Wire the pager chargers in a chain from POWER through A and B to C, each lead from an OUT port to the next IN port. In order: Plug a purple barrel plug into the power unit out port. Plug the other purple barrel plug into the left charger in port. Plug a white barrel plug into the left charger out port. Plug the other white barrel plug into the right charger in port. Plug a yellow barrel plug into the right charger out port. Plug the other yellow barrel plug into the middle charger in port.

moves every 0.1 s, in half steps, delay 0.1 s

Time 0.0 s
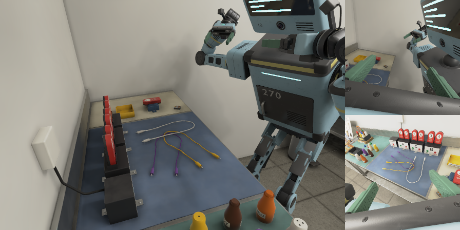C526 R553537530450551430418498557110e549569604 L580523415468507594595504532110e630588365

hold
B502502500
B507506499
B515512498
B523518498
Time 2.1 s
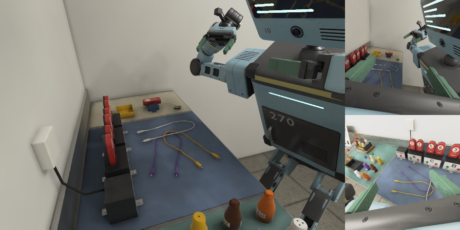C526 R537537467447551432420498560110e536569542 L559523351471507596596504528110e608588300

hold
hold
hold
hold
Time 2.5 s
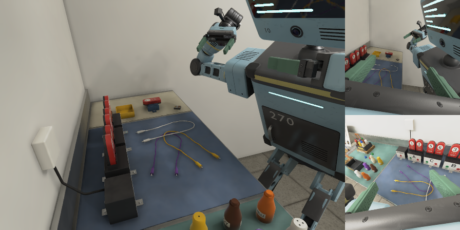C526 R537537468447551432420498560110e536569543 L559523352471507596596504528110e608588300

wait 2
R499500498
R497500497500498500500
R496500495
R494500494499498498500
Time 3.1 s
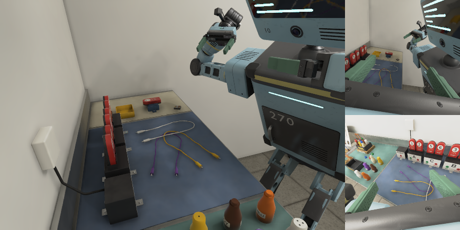C526 R537537468447551432420497560110e536569543 L559523352471507596596504528110e608588300

R493498492499496498500
R493498490499494498500
R492500488501494497500e492498494
R489500487501494497500e489498493
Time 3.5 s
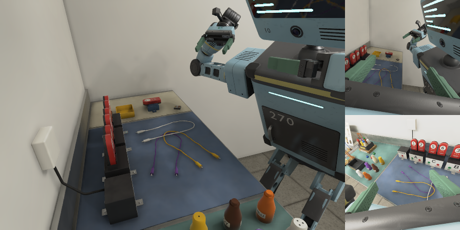C526 R536537466450551430418499558110e536569542 L559523352471507595596504528110e608588300

R486500483499494498500e492502494
R484500482499494496500
R484500482499494496500
R483502480499492498500
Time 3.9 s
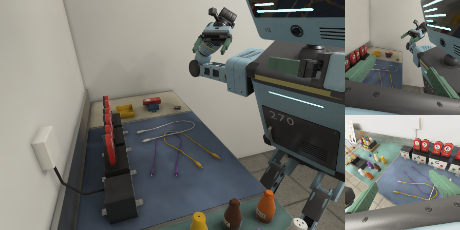C526 R533537463454552428416500554110e534569541 L559523352471507596596504528110e608588300

R483502478499492498500e492502494
R480504475501492496500e487502493
R479504473499490496500e489502491
R476506472499490496500e489506493
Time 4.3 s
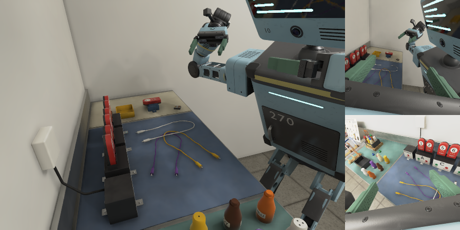C526 R529537458460553425413503548110e533569540 L559523352471507595596504529110e608588300

R476508472499490496500e489504491
R476508470499492498500e489502493
R473510469499492498500e492502494
R473514467499490496500e491504492
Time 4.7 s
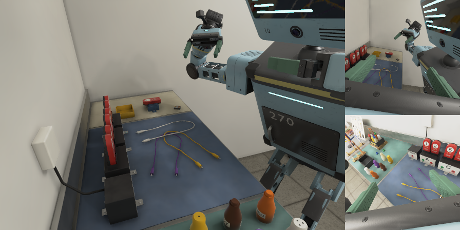C526 R524538452467554422409505542110e531570539 L559523352471507595596504528110e608588300

R473516467499490496500e489506491
R471518467499490498500e488504489
R470520465499490498500e491502492
R472524463499492498500e491502492
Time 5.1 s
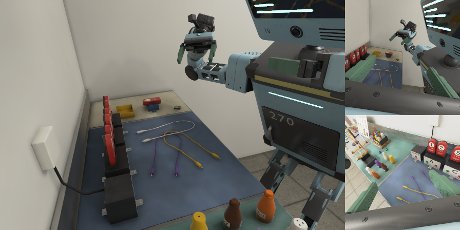C526 R518542444475554420406508534110e528571537 L559523352471507595596504529110e608589300

R472528463499492498500e491504492
R472530465499492498500e491504490
R472534465501492497500e489506491
R472534463502492499500e486504490
